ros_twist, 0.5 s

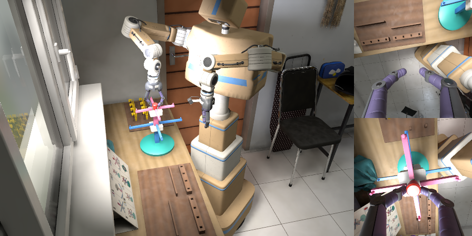R 316 -240 298, 1 1 -100, -67 75 0, 24, tips 0 -20 146, 0 21 146. L 356 120 350, 0 -1 -100, -72 -70 0, 27, tips 0 22 146, 0 -22 147. Base. Camera 1355 735 1177, -65 -51 -57, -62 79 -1

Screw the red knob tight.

right_twist: {linear: {x: 0.000, y: -0.002, z: -0.001}, angular: {x: 0.00, y: 0.00, z: -2.03}}
right_gripper: {position: 0.010}
right_thumb: {thumb_x: 0.000, thumb_y: 0.000, thumb_z: 0.000}
right_index: {index_x: 0.000, index_y: 0.000, index_z: 0.000}
left_twist: {linear: {x: 0.000, y: -0.001, z: 0.000}, angular: {x: 0.00, y: 0.00, z: 0.00}}
left_gripper: {position: 0.028}
left_thumb: {thumb_x: 0.000, thumb_y: 0.000, thumb_z: 0.000}
left_index: {index_x: 0.000, index_y: 0.000, index_z: 0.000}
cmd_vel: {linear: {x: 0.000, y: 0.000}, angular: {z: 0.000}}
